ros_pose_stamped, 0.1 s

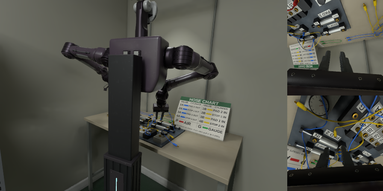R 338 -38 991, 37 18 -91, -44 90 0, 30. L 430 348 1128, 50 -49 -71, 71 71 1, 24. Base. Camera -698 -362 1339, 90 40 -16, 41 -91 4
right_pose: {position: {x: 0.3376, y: -0.0378, z: 0.9909}, orientation: {x: -0.223, y: 0.952, z: 0.047, w: 0.204}}
right_gripper: {position: 0.0299}
left_pose: {position: {x: 0.4299, y: 0.3478, z: 1.1280}, orientation: {x: 0.356, y: 0.853, z: -0.142, w: 0.355}}
left_gripper: {position: 0.0236}
base: {forward: 0.0000, left: 0.0000, turn_left: 0.000}

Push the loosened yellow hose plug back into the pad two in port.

right_pose: {position: {x: 0.3428, y: -0.0347, z: 0.9752}, orientation: {x: -0.218, y: 0.949, z: 0.050, w: 0.220}}
right_gripper: {position: 0.0259}
left_pose: {position: {x: 0.4301, y: 0.3482, z: 1.1278}, orientation: {x: 0.356, y: 0.853, z: -0.143, w: 0.355}}
